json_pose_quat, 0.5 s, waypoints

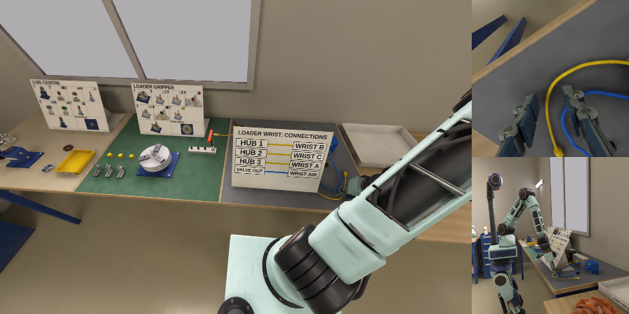R 347 -337 874, 29 -9 -95, 30 95 0, 36. Base. Camera -5 141 1559, 62 5 -79, 8 -100 0
{"arm": {"position": [0.347, -0.337, 0.874], "rotation": [0.150, 0.149, 0.977, -0.022], "gripper": 0.036}, "base": [0.000, 0.000, 0.000]}

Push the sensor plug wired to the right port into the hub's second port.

{"arm": {"position": [0.387, -0.357, 0.913], "rotation": [0.082, 0.144, 0.986, -0.011]}}
